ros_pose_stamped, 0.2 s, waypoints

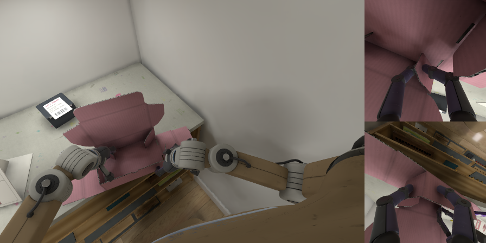R 373 -110 49, 50 19 -85, -53 84 -12, 50, tips 0 -34 146, 0 33 147. L 491 70 36, 49 -17 -86, -23 92 -31, 0, tips 0 1 141, 0 -12 148. Base. Head -27 52. Camera 80 -36 655, 55 -28 -79, -46 -89 0
right_pose: {position: {x: 0.3727, y: -0.1101, z: 0.0485}, orientation: {x: -0.282, y: 0.919, z: 0.017, w: 0.276}}
right_gripper: {position: 0.0501}
right_thumb: {thumb_x: 0.0000, thumb_y: -0.0339, thumb_z: 0.1465}
right_index: {index_x: 0.0000, index_y: 0.0328, index_z: 0.1468}
left_pose: {position: {x: 0.4914, y: 0.0700, z: 0.0363}, orientation: {x: -0.151, y: 0.952, z: -0.126, w: 0.236}}
left_gripper: {position: 0.0000}
left_thumb: {thumb_x: 0.0000, thumb_y: 0.0007, thumb_z: 0.1413}
left_index: {index_x: 0.0000, index_y: -0.0117, index_z: 0.1476}
base: {forward: 0.0000, left: 0.0000, turn_left: 0.000}
head: {pan: -0.474, tilt: 0.905}

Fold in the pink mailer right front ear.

right_pose: {position: {x: 0.3745, y: -0.0831, z: 0.0511}, orientation: {x: -0.242, y: 0.931, z: 0.032, w: 0.272}}
right_gripper: {position: 0.0481}
right_thumb: {thumb_x: 0.0000, thumb_y: -0.0327, thumb_z: 0.1455}
right_index: {index_x: 0.0000, index_y: 0.0324, index_z: 0.1471}
left_pose: {position: {x: 0.4882, y: 0.0714, z: 0.0247}, orientation: {x: -0.145, y: 0.955, z: -0.121, w: 0.229}}
left_thumb: {thumb_x: 0.0000, thumb_y: -0.0159, thumb_z: 0.1318}
left_index: {index_x: 0.0000, index_y: 0.0303, index_z: 0.1187}
base: {forward: -0.0001, left: 0.0001, turn_left: 0.000}
